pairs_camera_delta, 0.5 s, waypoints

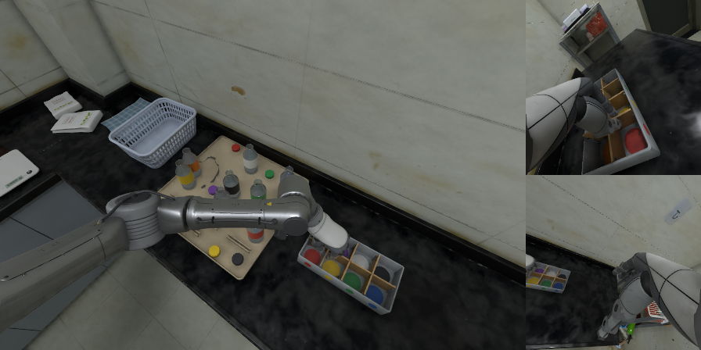R 284 215 158, 3 60 80, 81 -48 33, 104, tips 9 -10 133, 25 112 135, 7 113 135, -11 113 131. L 178 222 655, 10 63 77, -86 -33 38, 0, tips 17 -42 134, 19 -56 136, 7 -48 68, -11 -47 60. Base. Camera 1470, -3 -60 -80

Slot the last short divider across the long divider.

R: position x=+0 y=+0 z=+0 | L: position x=+0 y=+6 z=+8 rotation rx=+0.1 ry=+0.0 rz=+0.0 grip=+1 thumb thumb_x=+3 thumb_y=-15 thumb_z=-6 index index_x=+2 index_y=+17 index_z=-7 middle middle_x=+0 middle_y=+0 middle_z=+0 ring ring_x=+0 ring_y=+0 ring_z=+0 | base forward=+0 left=+0 turn_left=+0.0
